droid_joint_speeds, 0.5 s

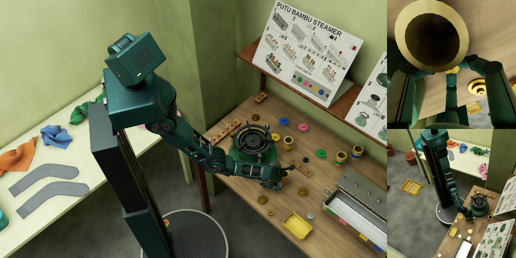R joints 11 22 47 43 -61 92, 503 -17 19, 0 0 -100, -53 -85 0, 20, tips 0 -18 151, 16 9 151, -16 9 151. Torso joints 845. Base. Camera 111 -838 1648, 5 61 -79, 97 -22 -11

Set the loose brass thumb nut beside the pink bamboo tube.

[0.00, 0.02, -0.05, 0.01, 0.01, -0.02, 0.96, 0.000, -0.029, 0.016, 0.031, 0.022, 0.024, -0.033, 0.025, 0.026, 0.000, 0.000, 0.000, 0.000]
